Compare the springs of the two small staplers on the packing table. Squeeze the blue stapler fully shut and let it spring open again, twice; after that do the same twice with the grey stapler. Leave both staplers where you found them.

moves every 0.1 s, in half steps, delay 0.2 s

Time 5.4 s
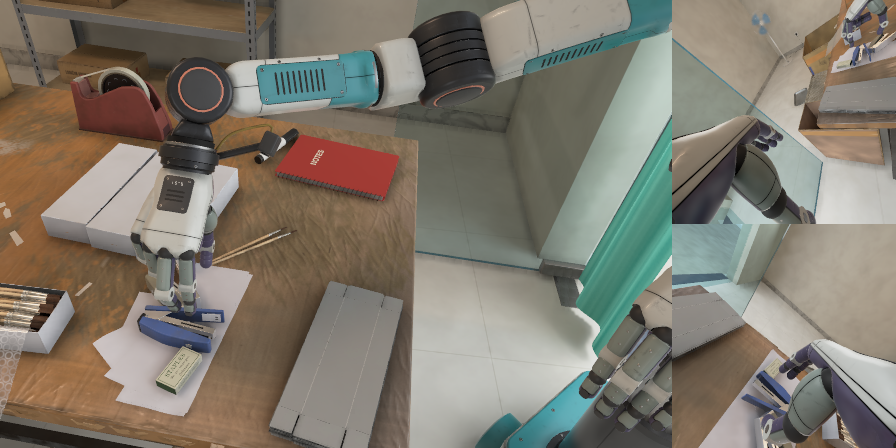C540 R470611352500600500484500401060t515510622i524585623m506585623r491531578l482532570e546557403 L577588315500600500581500559093t515510622i521397619m504395623r487394619l472399598e652599313

R502532496
R500522498
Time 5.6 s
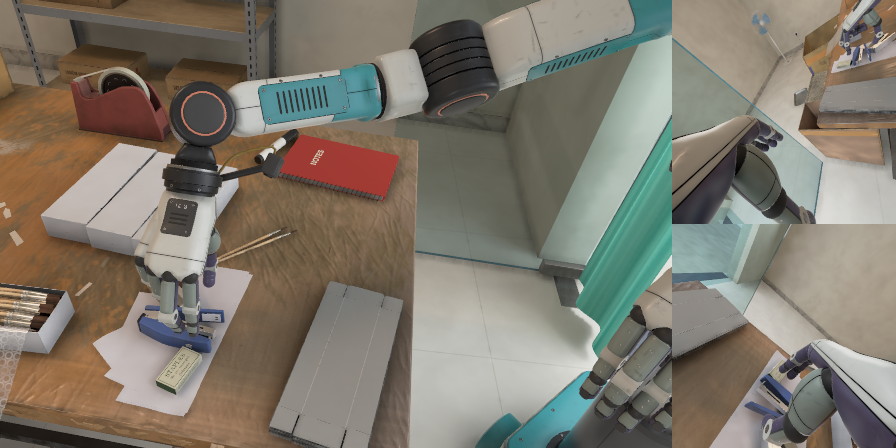C540 R471615350500600500484500401060t515510622i524585623m506585623r491531578l482532570e547558400 L577588314500600500581500559093t515510622i521397619m504395623r487394619l472399598e652599313

R500518500
hold
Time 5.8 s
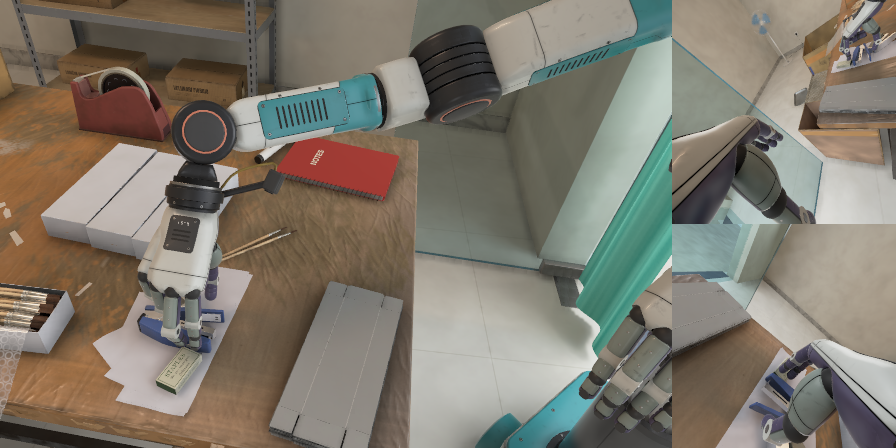C540 R471621348500600500484500401060t515510622i524585623m506585623r491531578l482532570e547559398 L577588314500600500581500559093t515510622i521397619m504395623r487394619l472399598e652599313

hold
Rt500501500m500499500
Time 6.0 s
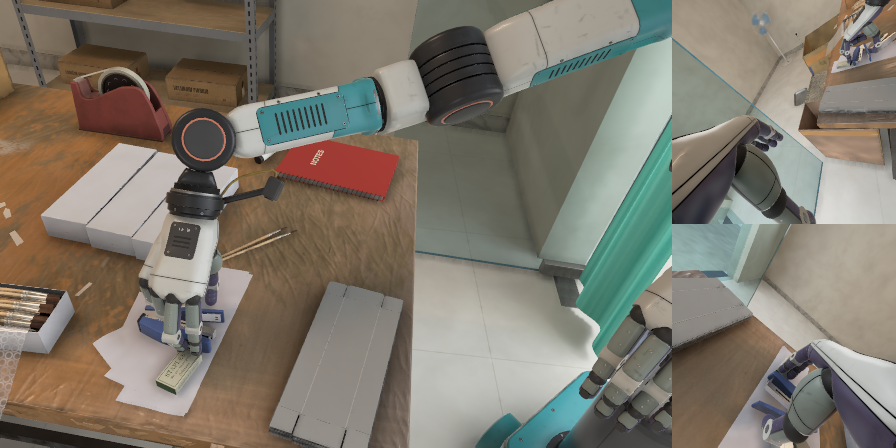C540 R471623348500600500484500401060t515510622i524585623m506585623r491531578l482532570e547559396 L577588314500600500581500559093t515510622i521397619m504395623r487394619l472399598e652599313

Rt500504500i500497499m500495500
Ri500497500
